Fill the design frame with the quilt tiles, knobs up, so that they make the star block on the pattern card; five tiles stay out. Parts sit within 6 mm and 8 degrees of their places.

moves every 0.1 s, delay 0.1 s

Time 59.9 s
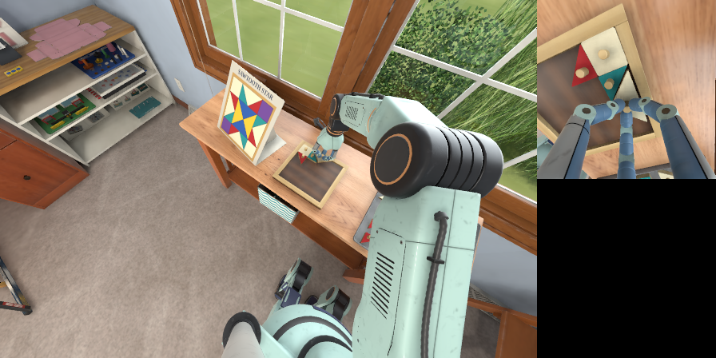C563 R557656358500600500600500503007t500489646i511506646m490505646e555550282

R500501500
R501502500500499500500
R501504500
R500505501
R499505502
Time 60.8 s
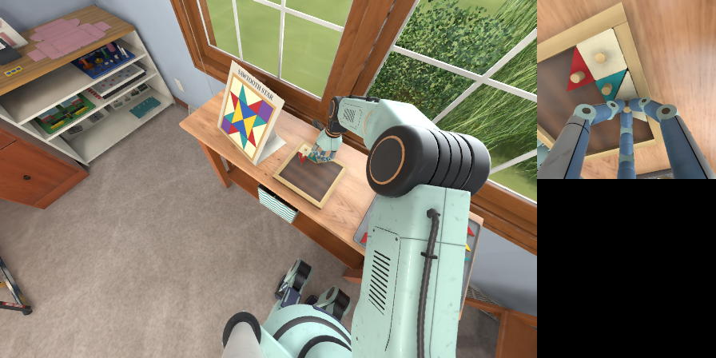C563 R557659359500600500600500504008t500489646i511506646m490505646e555553284

Rt500499500i501501500m499500500
Rt500497500i503502500m497501500
R500501500t500495500i504502500m496502500
Rt500494500i505503500m494503500
Rt500496500i502501500m496503500
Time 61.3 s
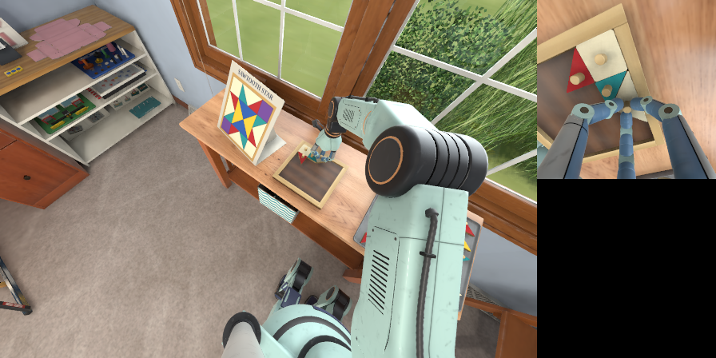C563 R557659359500600500600500504016t500484646i514508646m487507647e554554284

hold
hold
hold
R500493500
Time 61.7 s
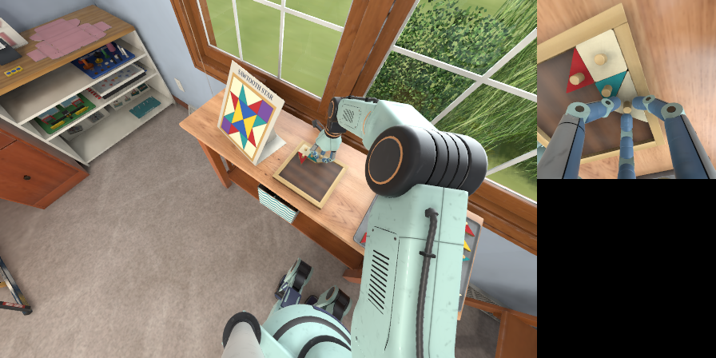C563 R557659359500600500600500504021t500482646i516509646m484510647e554554284

R501486500
R503482499
R507481495
R518485487
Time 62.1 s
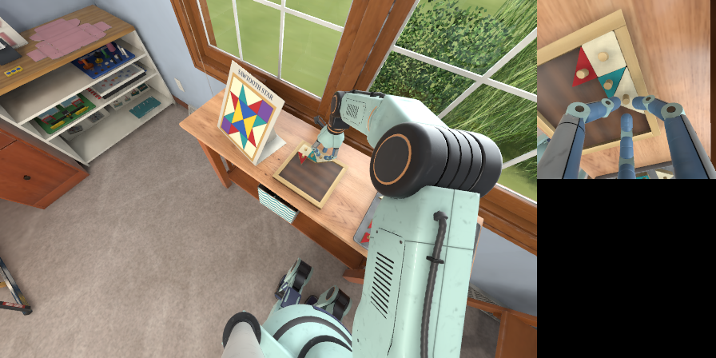C563 R559652358500600500600500504021t500482646i516509646m484510647e555549281

R530491478
R543495470
R550498465499501500500
R554500462
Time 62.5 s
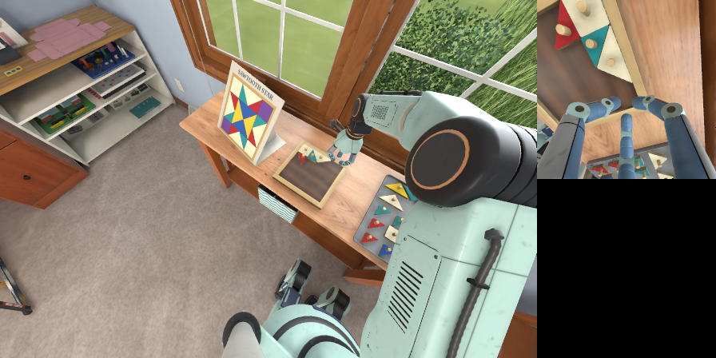C563 R576650346500600500600500503021t500482646i516509646m484510647e564540274

R555500461
R554499462500501500500
R554499462
R554500462
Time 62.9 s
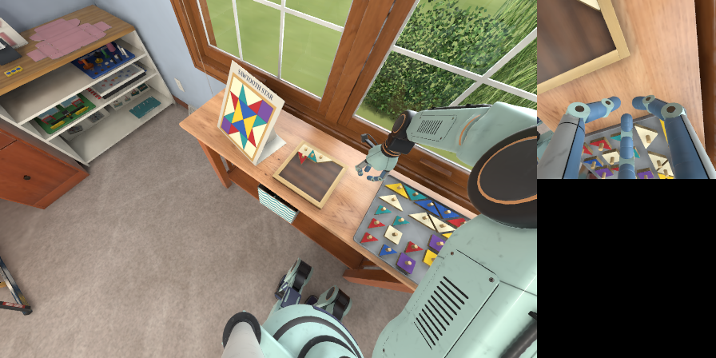C563 R601649329499600501600501502021t500482646i516509646m484510647e574535265

R554500462
R554500462499501499500
R554500461
R555500461
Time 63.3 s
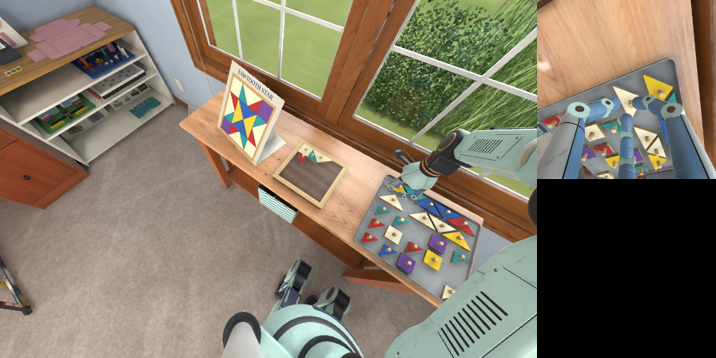C563 R625650313500600500600500501021t500482646i516509646m484510647e585534258

R555500461500501500500
R554500462
R552501464
R546504467
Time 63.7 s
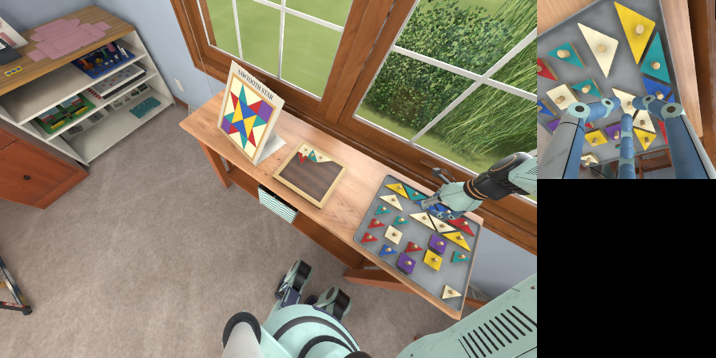C563 R649650296499600501600501501021t500482646i516509646m484510647e596536251

R537509473
R525512482499501499500
R515514490
R507511496
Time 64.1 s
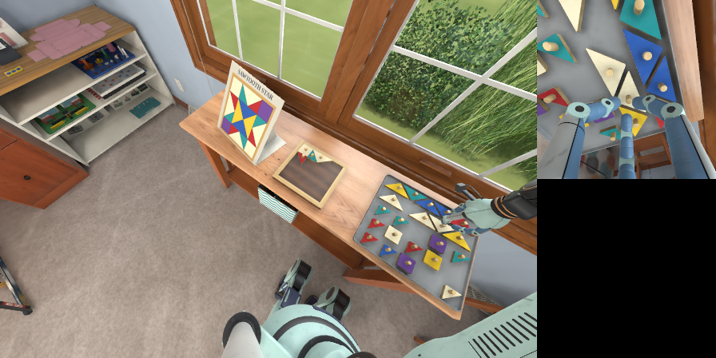C563 R661654288500600500600500500021t500482646i516509646m484510647e603542248

R501507499
R499504500
hold
R500501500
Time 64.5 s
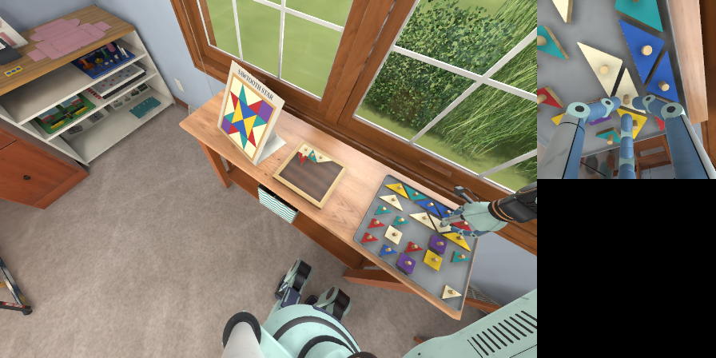C563 R662657287500600500600500500021t500482646i516509646m484510647e603543249

hold
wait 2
R500505500
R499510500
R499511501t500503499i496498499m504497498
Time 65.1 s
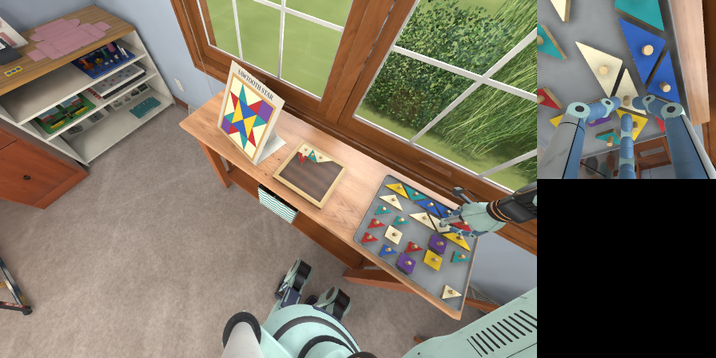C563 R661659287500600500600500500021t500482646i516509646m484510647e604544249

R500509500t500504500i497498500m504497500
R500506500t500504500i497498500
R500503500t500503501i497498501m503499501
R500501500t500504500m504498500
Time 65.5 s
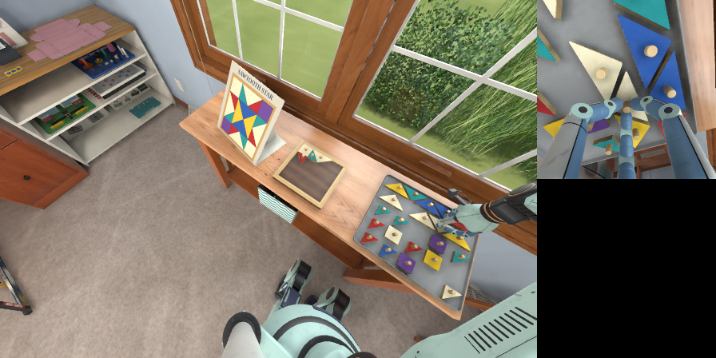C563 R661662287500600500600500500012t500486646i512507646m488507647e605546250

Rt500504500i496498500m504498500
Rt500501500i498499500m501500500
Rt500503498i495497497m504497497
R500499500t500506497i491495495m509495495
R500490500t500508496i490494494m510494494
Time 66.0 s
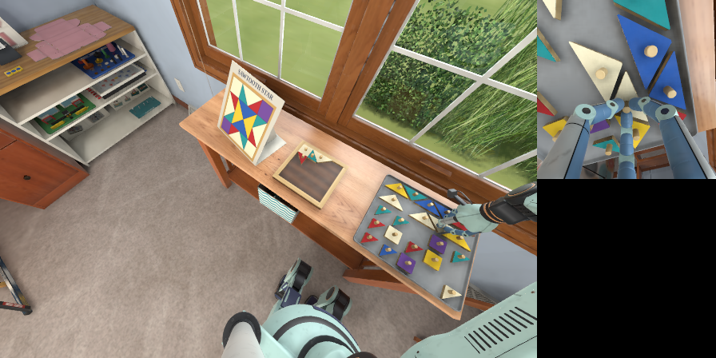C563 R661662287500600500600500500009t500488646i511506647m489506647e605545250

R500481500i491495495
R498475501500499500500
R493473504500498500500m509495495
R481479510500494500500
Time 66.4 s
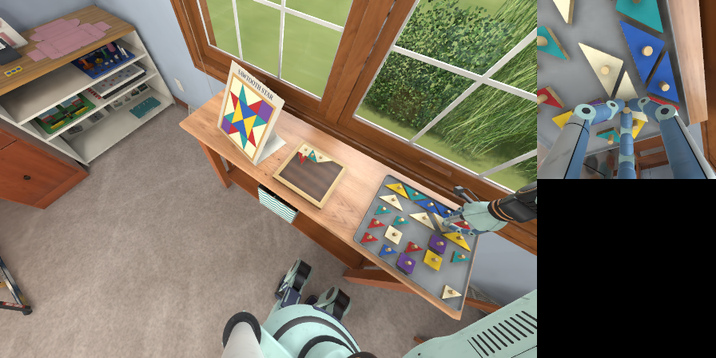C563 R661653288500600500600500501008t500488646i510506646m490506646e601540248

R468487517500489500500
R456494523500484501500
R448498527499482501500
R445499529500481500500
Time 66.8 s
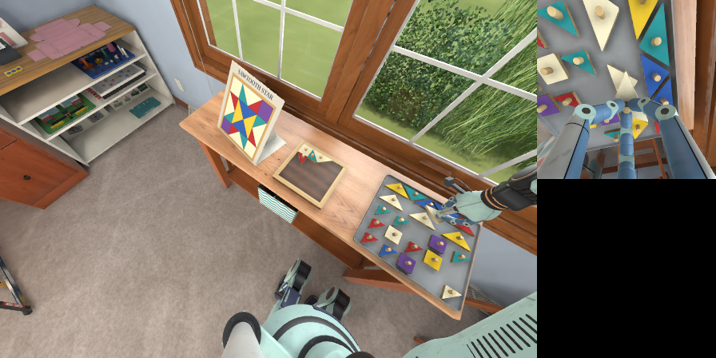C563 R645648296500600500598500519008t500488646i510506646m490506646e591533251

R444500529500481501500
R443500529500480501500
R444500530500481501500
R444500529500481501500
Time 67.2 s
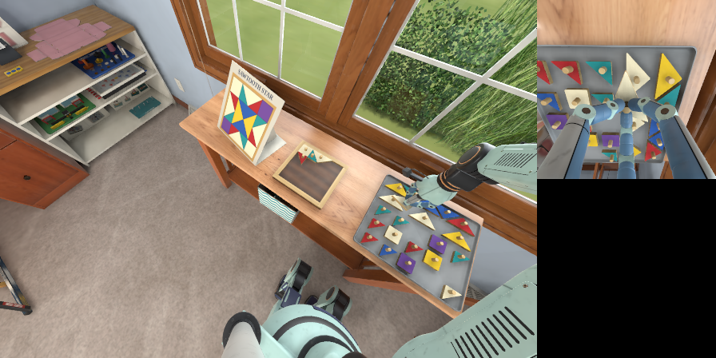C563 R620648308501600500588500547008t500488646i510506646m490506646e580529256

R444500529500481501500
R443500529500480501500
R443500530500480501500
R445500529501481501500
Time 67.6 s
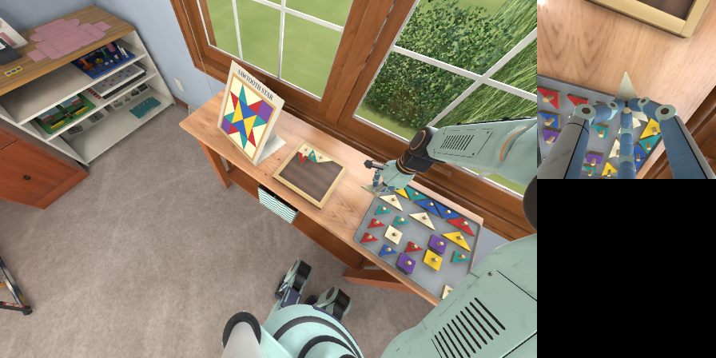C563 R595648321501600499570500571008t500488646i510506646m490506646e570529261

R444500529501481501500
R445500529500481501500
R444500529500481500500
R443500529500481500500
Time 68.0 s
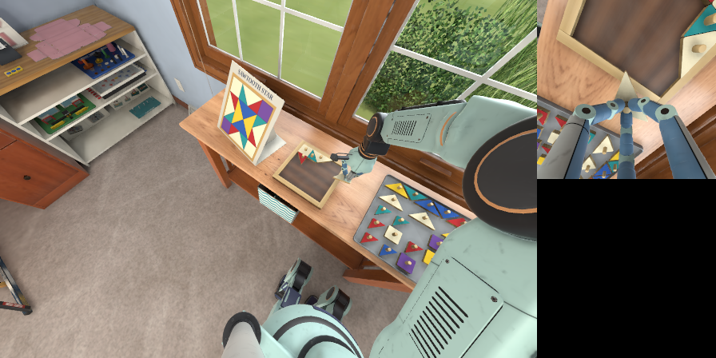C563 R570648333500600499547500588008t500488646i510506646m490506646e559531268

R444501529500481501500
R446501529500481501500
R447501528501481501500
R452504524501484501500
